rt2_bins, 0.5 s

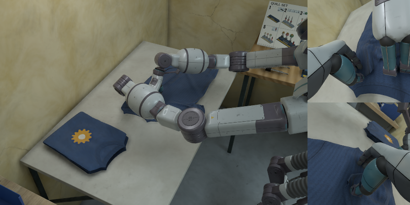R 843 45 822, 1 0 -100, 13 99 0, 73, tips 21 10 153, 30 104 155, 6 104 154. L 966 107 825, 1 0 -100, -51 86 0, 15, tips 21 -40 154, 30 -76 155, 6 -76 154. Base. Camera 253 1228 1989, 34 -67 -66, -90 -44 -1

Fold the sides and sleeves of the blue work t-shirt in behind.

0 128 128 128 128 128 128 101 128 128 128 128 128 128 128 128 128 139 130 127 128 128 128 222 128 128 128 128 128 128 128 128 128 128 128 128
